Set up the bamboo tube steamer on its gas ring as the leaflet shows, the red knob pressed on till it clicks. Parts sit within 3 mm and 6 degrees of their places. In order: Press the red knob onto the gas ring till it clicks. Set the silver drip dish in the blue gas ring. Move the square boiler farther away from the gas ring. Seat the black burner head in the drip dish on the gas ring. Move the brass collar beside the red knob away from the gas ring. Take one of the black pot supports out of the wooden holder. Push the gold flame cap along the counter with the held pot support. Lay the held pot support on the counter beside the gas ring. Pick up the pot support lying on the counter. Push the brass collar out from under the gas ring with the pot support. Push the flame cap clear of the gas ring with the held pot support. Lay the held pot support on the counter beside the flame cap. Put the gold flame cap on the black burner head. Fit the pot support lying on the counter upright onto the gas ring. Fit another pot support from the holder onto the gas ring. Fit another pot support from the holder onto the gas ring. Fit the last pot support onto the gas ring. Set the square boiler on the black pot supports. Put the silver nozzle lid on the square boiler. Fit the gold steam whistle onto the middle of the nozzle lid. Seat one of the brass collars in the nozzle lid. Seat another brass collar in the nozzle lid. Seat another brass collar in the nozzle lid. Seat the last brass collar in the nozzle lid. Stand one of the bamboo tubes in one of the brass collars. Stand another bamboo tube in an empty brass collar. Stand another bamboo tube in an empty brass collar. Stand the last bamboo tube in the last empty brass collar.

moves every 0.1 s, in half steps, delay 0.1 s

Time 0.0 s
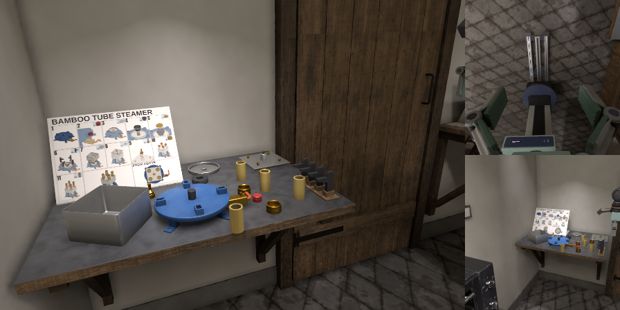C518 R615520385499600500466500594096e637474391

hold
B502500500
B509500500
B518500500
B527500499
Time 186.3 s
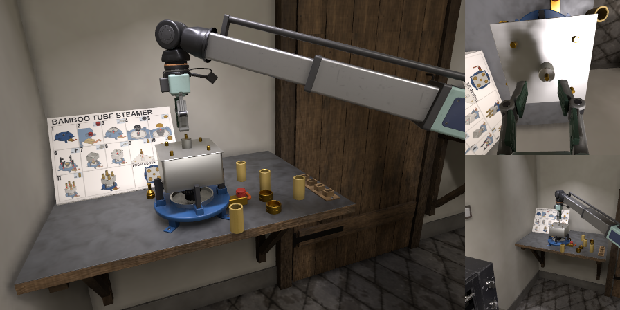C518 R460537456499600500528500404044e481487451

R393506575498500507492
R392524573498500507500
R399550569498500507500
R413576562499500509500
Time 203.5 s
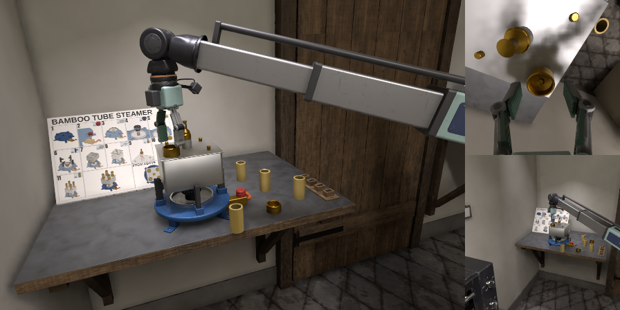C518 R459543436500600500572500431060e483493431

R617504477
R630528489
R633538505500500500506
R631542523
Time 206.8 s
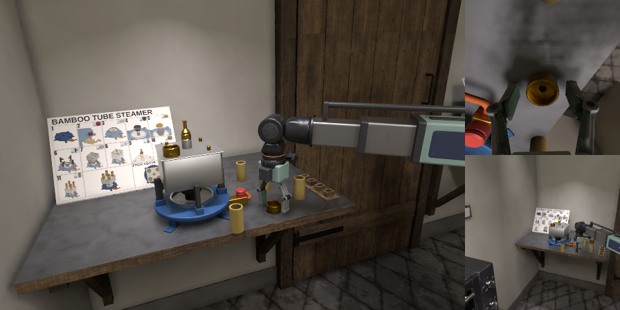C518 R525600446500600500572500431060e548544438

R500500500500500500460
R500500500500500500490
R500500500500500500490
R500500500500500500490
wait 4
R500482500
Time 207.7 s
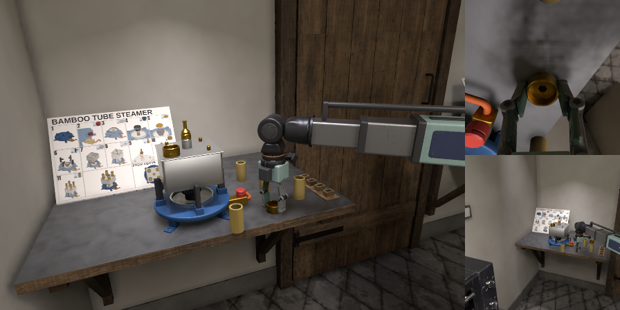C518 R525600446500600500572500431042e548544438

R500458500
R497426503
R490400508
R480386515
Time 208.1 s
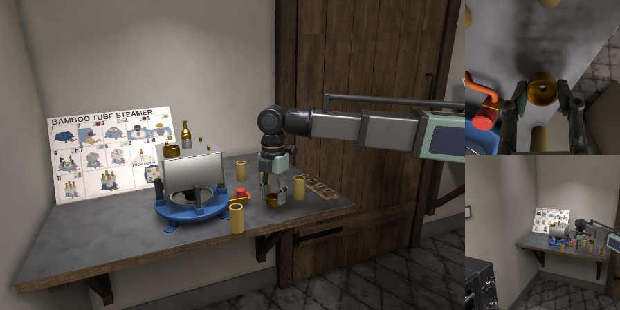C518 R525592447500600500572500431042e548539438

R468382524
R455386535
R441394544
R427406553
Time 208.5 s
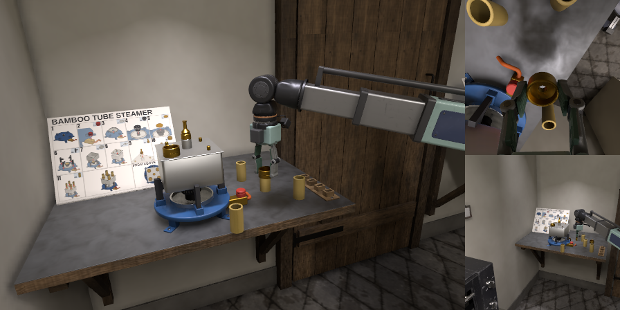C518 R518570452500600500572500431042e540518443

R419418560
R412428564
R408432564
R403434557
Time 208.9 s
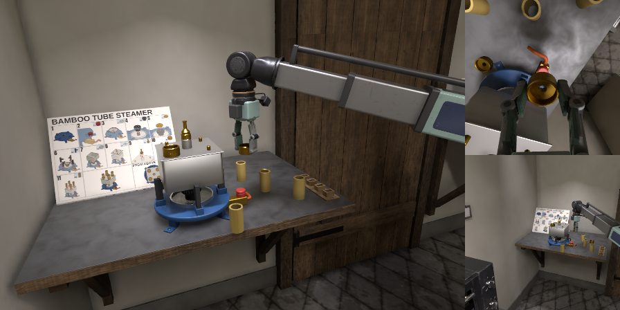C518 R503556463501600500572499431042e525505454

R397434546
R394434530
R393440514501500502500
R401462500
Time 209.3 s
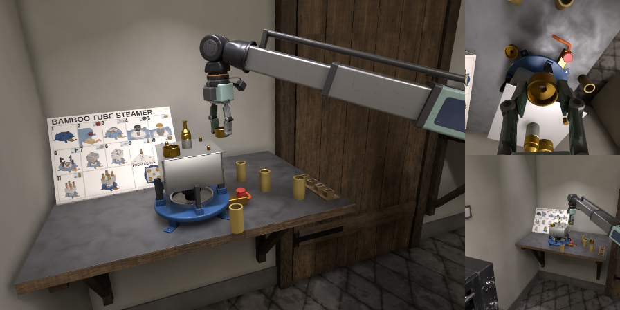C518 R485545469501600500572499431042e507495460

R415484493
R445508494
R471522495
R490520497
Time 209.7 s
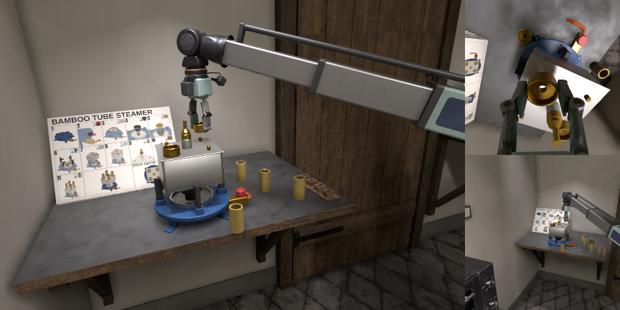C518 R473544468500600500572500431042e496494459

R497512499
hold
hold
hold
R501510502
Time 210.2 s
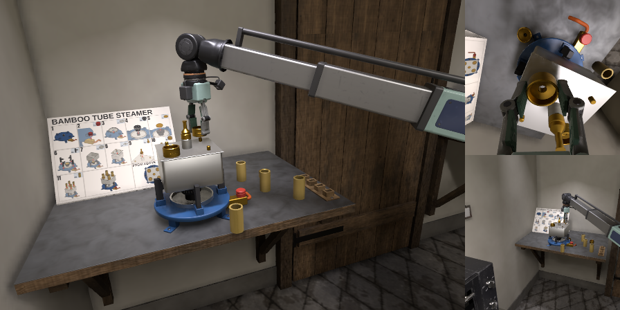C518 R473546468500600500572500431042e495495459

R501520502
R500526500
R500524500
R500516500
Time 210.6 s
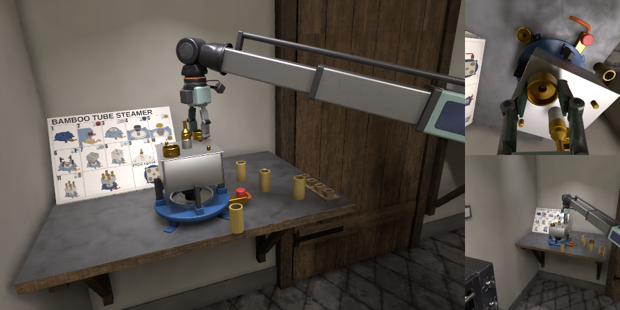C518 R473550468500600500572500431042e496499459

hold
hold
hold
R502500499500500500518
hold
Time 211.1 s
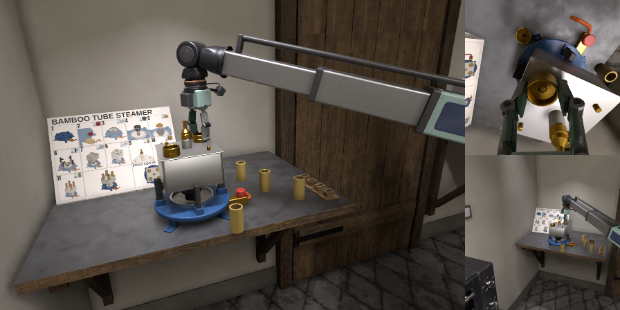C518 R473551468500600500572500431042e496500459

hold
hold
R500498500
R500482500
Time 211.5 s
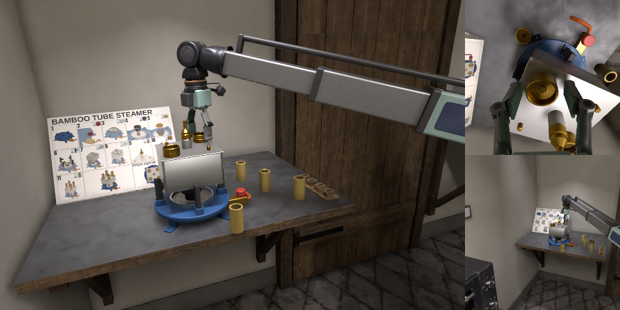C518 R473551468500600500572500431060e496500459

R503464503
R524460519500494500500
R549472543500488500500
R572500562500478500500
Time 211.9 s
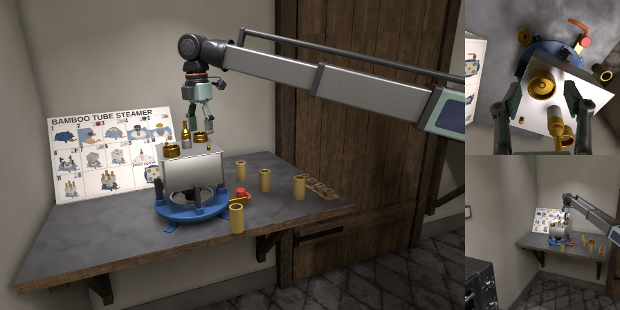C518 R475545470500600500573500432060e497496460

R587528574500472500500
R592548576500466500500
R593558580500462500506
R593558578500460500500
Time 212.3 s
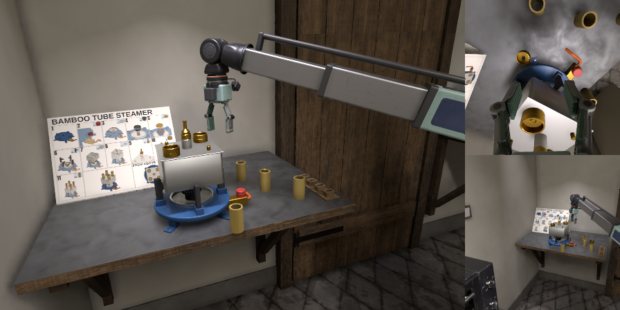C518 R492551484500600500586500448062e514501473

R591560579500458500500
R593560578502458499500
R593560578502458499500
R589564575502458499500
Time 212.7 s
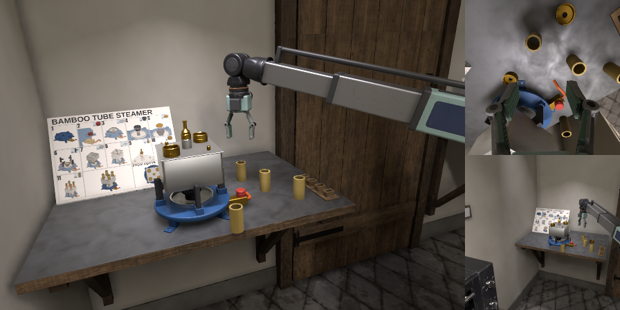C518 R508562498499600500596501471066e529510484

R584574571499460498500
R575586563499462498500
R563594554500468500500
R547594539502474499500
